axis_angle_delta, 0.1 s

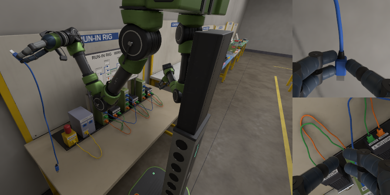R 345 -447 244, 41 8 -91, 41 88 26, 6, tips 0 -12 146, 12 11 146, -12 11 147. L 414 493 692, 1 94 -33, -86 17 47, 11, tips 0 14 145, 12 -14 146, -12 -14 146. Base. Camera -254 650 843, 50 -71 -50, -80 -59 5

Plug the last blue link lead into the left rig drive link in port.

right position: 0.0 0.0 0.0; gripper: 0.6; thumb: 0.0 0.0 0.0; index: 0.0 0.0 0.1; middle: 0.0 0.0 -0.1
left position: 0.0 0.0 0.0; gripper: 0.0; thumb: 0.0 -0.9 -0.4; index: 0.0 1.0 -0.4; middle: 0.0 0.9 -0.3
base: 0.0 0.0 0.0
